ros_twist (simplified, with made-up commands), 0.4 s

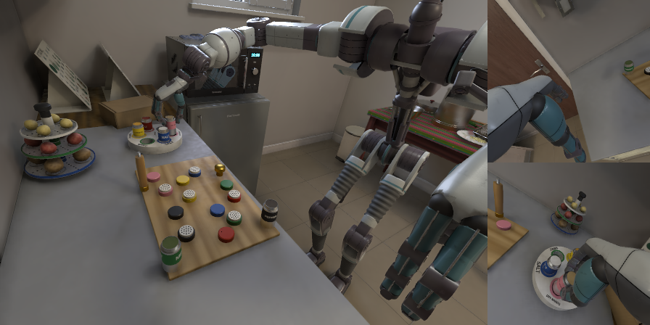R 673 -565 916, 0 0 -100, 97 -25 0, 32, tips 21 30 153, 30 84 154, 6 82 155. L 721 318 1079, 0 0 -100, -100 0 0, 119, tips 22 14 152, 30 -130 154, 6 -130 154. Base. Camera 1030 312 1311, -56 -63 -53, -78 61 10

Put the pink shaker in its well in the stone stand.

right_twist: {linear: {x: 0.000, y: 0.000, z: -0.012}, angular: {x: 0.00, y: 0.00, z: 0.00}}
right_gripper: {position: 0.016}
right_thumb: {thumb_x: 0.000, thumb_y: 0.000, thumb_z: 0.000}
right_index: {index_x: 0.000, index_y: 0.000, index_z: 0.000}
right_middle: {middle_x: 0.000, middle_y: 0.000, middle_z: 0.000}
left_twist: {linear: {x: 0.000, y: 0.000, z: 0.000}, angular: {x: 0.00, y: 0.00, z: 0.00}}
left_gripper: {position: 0.119}
left_thumb: {thumb_x: 0.000, thumb_y: 0.000, thumb_z: 0.000}
left_index: {index_x: 0.000, index_y: 0.000, index_z: 0.000}
left_middle: {middle_x: 0.000, middle_y: 0.000, middle_z: 0.000}
cmd_vel: {linear: {x: 0.000, y: 0.000}, angular: {z: 0.000}}
